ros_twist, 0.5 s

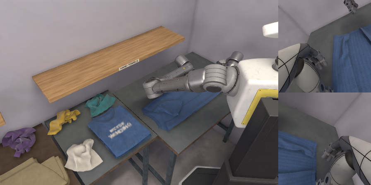R 682 5 129, 0 1 -100, 96 29 0, 54, tips 13 16 134, 25 85 135, 7 86 135, -12 86 131. L 636 272 115, -1 0 -100, -94 34 1, 54, tips 13 -16 134, 25 -86 135, 7 -86 135, -11 -86 131. Base. Camera -689 522 1139, 74 5 -67, 7 -100 0

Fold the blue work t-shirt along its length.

right_twist: {linear: {x: -0.026, y: -0.039, z: -0.040}, angular: {x: -0.02, y: -0.01, z: -0.53}}
right_gripper: {position: 0.054}
right_thumb: {thumb_x: 0.000, thumb_y: 0.000, thumb_z: 0.000}
right_index: {index_x: 0.000, index_y: 0.000, index_z: 0.000}
right_middle: {middle_x: 0.000, middle_y: 0.000, middle_z: 0.000}
right_ring: {ring_x: 0.000, ring_y: 0.000, ring_z: 0.000}
left_twist: {linear: {x: 0.102, y: -0.092, z: -0.022}, angular: {x: 0.01, y: 0.00, z: -0.35}}
left_gripper: {position: 0.054}
left_thumb: {thumb_x: 0.000, thumb_y: 0.000, thumb_z: 0.000}
left_index: {index_x: 0.000, index_y: 0.000, index_z: 0.000}
left_middle: {middle_x: 0.000, middle_y: 0.000, middle_z: 0.000}
left_ring: {ring_x: 0.000, ring_y: 0.000, ring_z: 0.000}
cmd_vel: {linear: {x: 0.000, y: 0.000}, angular: {z: 0.000}}
